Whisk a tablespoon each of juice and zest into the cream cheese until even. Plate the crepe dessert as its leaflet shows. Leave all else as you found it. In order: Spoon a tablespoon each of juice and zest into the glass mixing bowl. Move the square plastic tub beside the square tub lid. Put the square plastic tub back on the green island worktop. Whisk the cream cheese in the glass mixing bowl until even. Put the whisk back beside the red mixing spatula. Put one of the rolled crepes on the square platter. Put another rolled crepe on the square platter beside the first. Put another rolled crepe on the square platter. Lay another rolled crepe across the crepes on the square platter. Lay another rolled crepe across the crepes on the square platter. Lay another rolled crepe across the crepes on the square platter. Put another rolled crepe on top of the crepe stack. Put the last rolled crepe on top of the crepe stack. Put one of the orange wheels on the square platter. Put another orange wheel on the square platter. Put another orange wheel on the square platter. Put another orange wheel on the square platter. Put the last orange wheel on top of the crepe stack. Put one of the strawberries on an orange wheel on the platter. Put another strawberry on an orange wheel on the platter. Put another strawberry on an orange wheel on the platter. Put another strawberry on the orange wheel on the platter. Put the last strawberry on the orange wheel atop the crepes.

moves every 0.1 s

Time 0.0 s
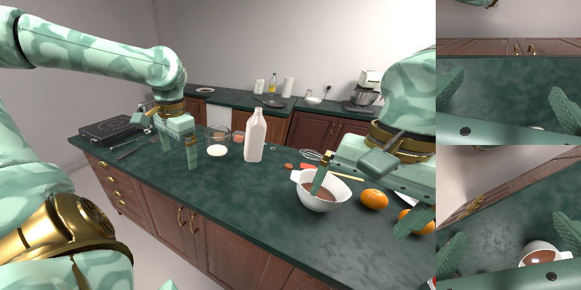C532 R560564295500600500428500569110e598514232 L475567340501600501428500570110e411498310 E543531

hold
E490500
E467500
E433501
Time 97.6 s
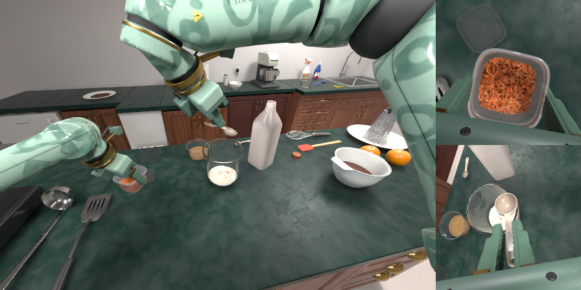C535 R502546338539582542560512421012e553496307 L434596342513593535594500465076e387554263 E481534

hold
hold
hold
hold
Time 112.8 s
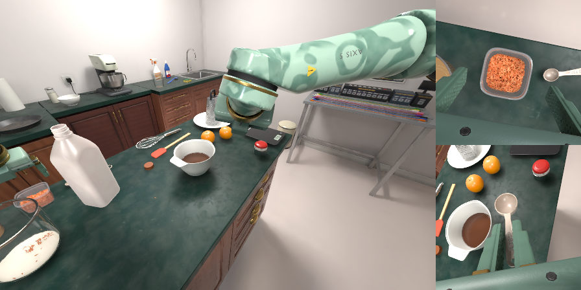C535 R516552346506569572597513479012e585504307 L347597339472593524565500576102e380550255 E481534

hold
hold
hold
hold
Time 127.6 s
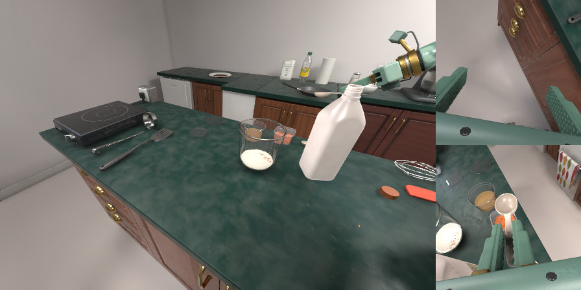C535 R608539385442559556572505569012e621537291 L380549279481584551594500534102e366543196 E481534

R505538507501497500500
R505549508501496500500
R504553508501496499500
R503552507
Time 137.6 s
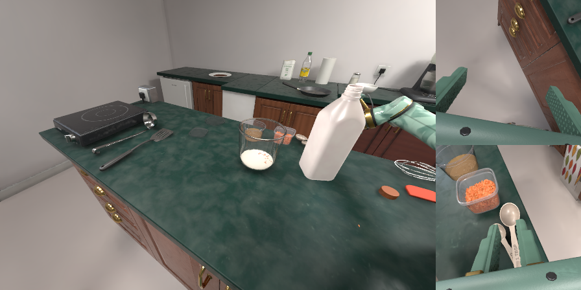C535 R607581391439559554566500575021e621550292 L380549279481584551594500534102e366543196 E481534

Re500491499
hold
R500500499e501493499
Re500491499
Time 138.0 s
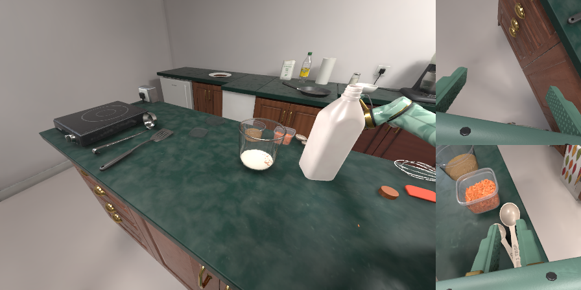C535 R607581391439559554566499575021e621547292 L380549279481584551594500534102e366543196 E481534

hold
Re499492500
hold
hold
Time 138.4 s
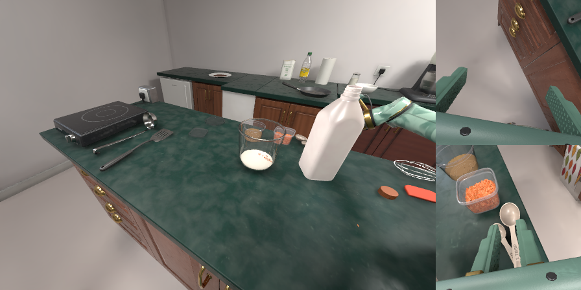C535 R607581392439558554566499575021e621544292 L380550279481584551594500534102e366544196 E481534

hold
hold
hold
hold
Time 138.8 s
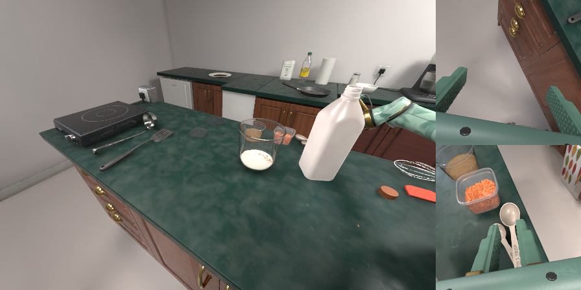C535 R607581391439559554566499575021e621544292 L380550279481584551594500534102e366544196 E481534

hold
hold
hold
hold
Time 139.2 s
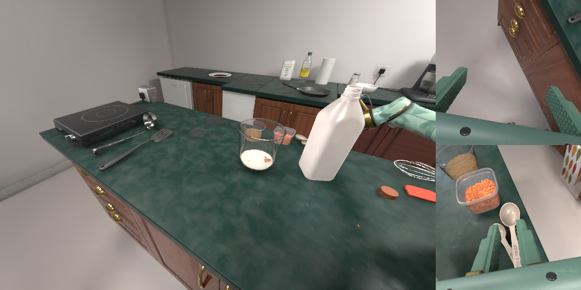C535 R607581391439559554566499575021e621544292 L380550279481584551594500534102e366543196 E481534

hold
hold
hold
hold
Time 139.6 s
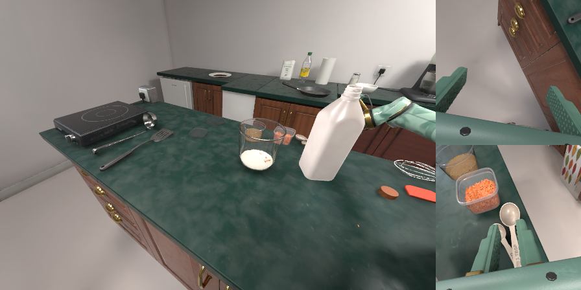C535 R607581391439559554566499575021e621544292 L380550279481584551594500534102e366543196 E481534

hold
hold
hold
hold
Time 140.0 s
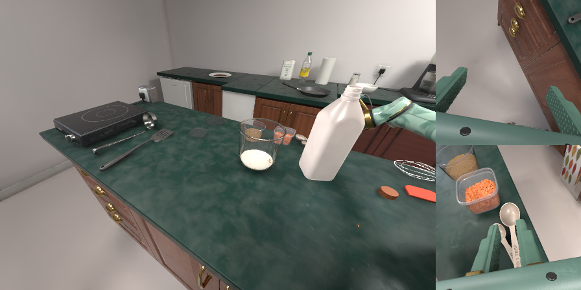C535 R607581391439559554566499575021e621544292 L380550279481584551594500534102e366543196 E481534

hold
hold
hold
hold
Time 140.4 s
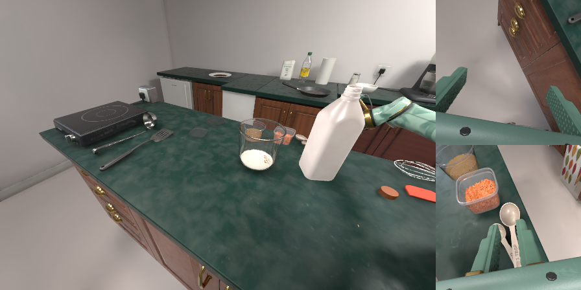C535 R607581391439559554566499575021e621544292 L380550279481584551594500534102e366543196 E481534

hold
hold
hold
hold
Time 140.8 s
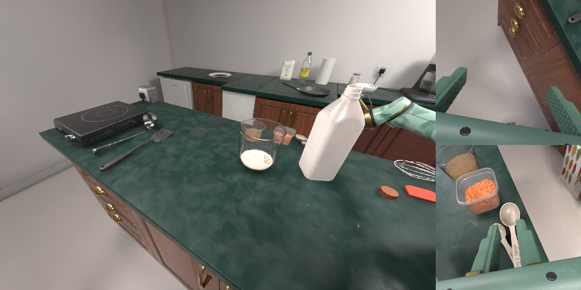C535 R607581391439559554566499575021e621544292 L380550279481584551594500534102e366543196 E481534

hold
hold
hold
hold
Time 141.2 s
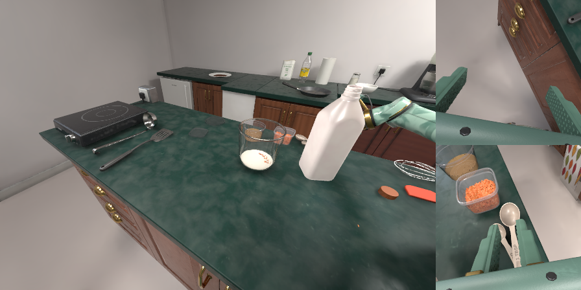C535 R607581391439559554566499575021e621544292 L380550279481584551594500534102e366543196 E481534

hold
hold
hold
hold
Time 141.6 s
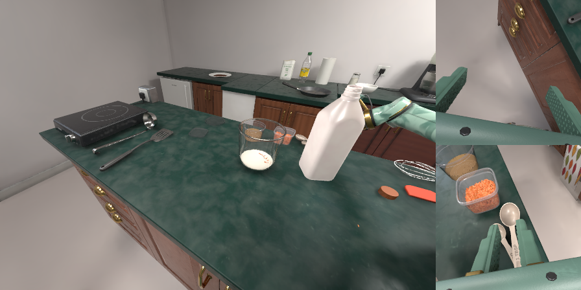C535 R607581391439559554566499575021e621544292 L380550279481584551594500534102e366543196 E481534

hold
R510492491498496492500
R522485481496491483511
R536477470495486475500
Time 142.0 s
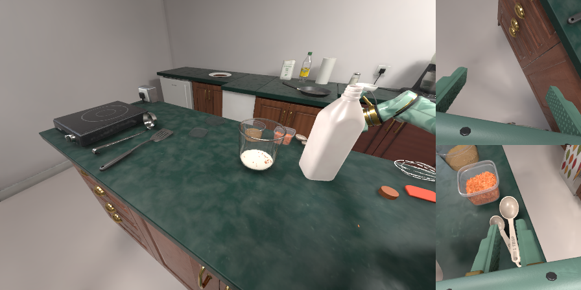C535 R611578388443566549561494579030e621542291 L380550279481584551594500534102e366543196 E481534

R542475464494484470514
R540478467494485471500
R531484475494488478500
R518492486496493487500
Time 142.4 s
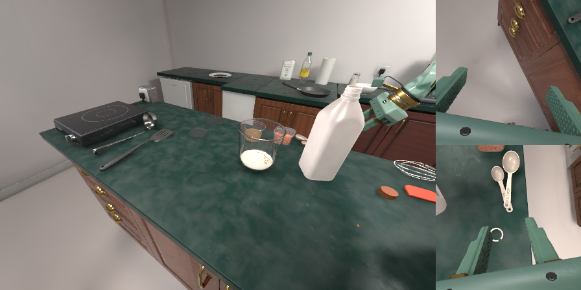C535 R627570375464587533539482590044e622535290 L380550279481584551594500534102e366544196 E481534

hold
hold
hold
hold
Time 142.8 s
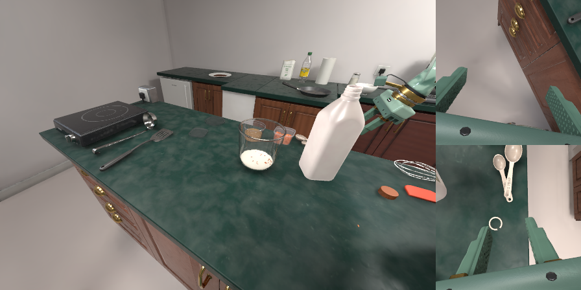C535 R628569374468589531537482591044e621535290 L380550279481584551594500534102e366543196 E481534

hold
hold
hold
B499499499
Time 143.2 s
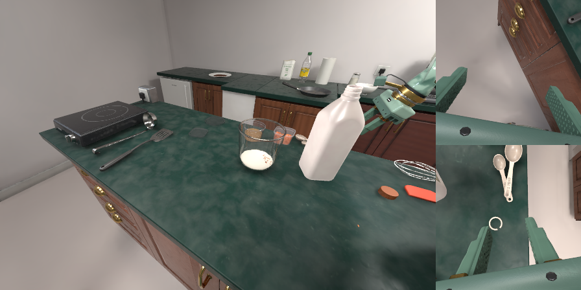C535 R628569374468589531537482591044e621535290 L380550279481584551594500534102e366543196 E481534

B493494495
R501499499 B484487489
B475480482
B469475477
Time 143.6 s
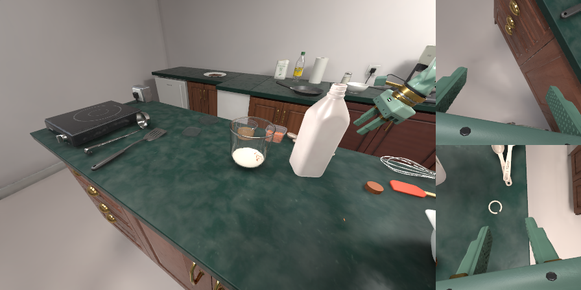C535 R628569374468590531536482591044e624534287 L380550279482584551594500534102e368543196 E481534

B466473475
B468474477
B473478481
B482485487
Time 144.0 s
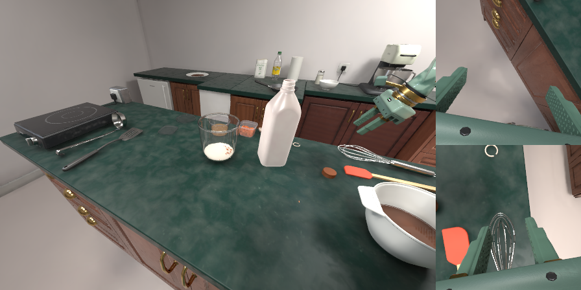C535 R628569374467589531537482591044e621535290 L380549279481584551594500534102e365544196 E481534

B491493493
R497499501 B494495495
B490489491
B481480484
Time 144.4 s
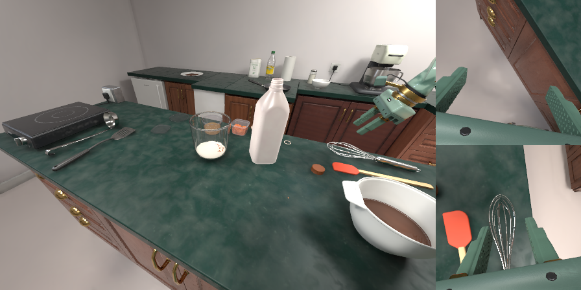C535 R628568374468590531536482591044e623534289 L380550279482584551594500534102e368543195 E481534

B474474478
B470471475
B470471476
B474475479
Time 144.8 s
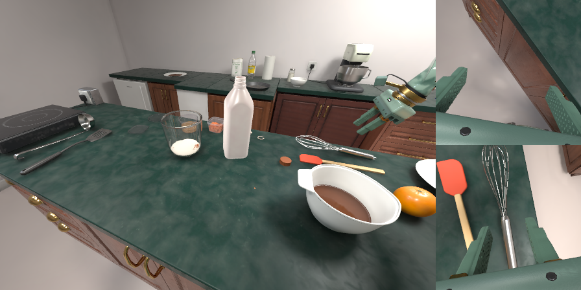C535 R628569374468589531537482591044e624535288 L380550279481584551594500534102e368544196 E481534

B481481484
B489489490
hold
hold
